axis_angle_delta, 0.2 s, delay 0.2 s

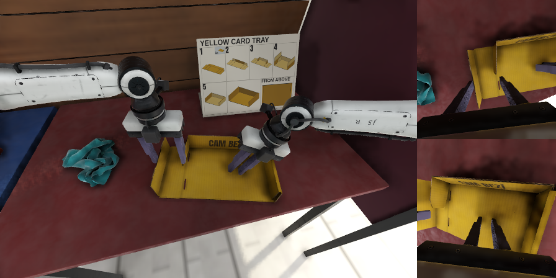R 437 -90 21, 3 39 -92, -4 -92 -39, 27. L 440 119 77, 0 -6 -100, -5 -100 5, 76. Base. Head 0 49. Camera 146 0 497, 66 0 -75, 0 -100 0

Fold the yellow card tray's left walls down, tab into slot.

right position: -0.2 -0.1 -1.2; rotation: -0.04 1.00 0.00 0.5; gripper: 2.9
left position: -0.2 -3.8 -1.6; rotation: -0.96 0.24 -0.16 1.4; gripper: 7.5
base: 0.0 0.0 0.0
head: -0.1 -0.1
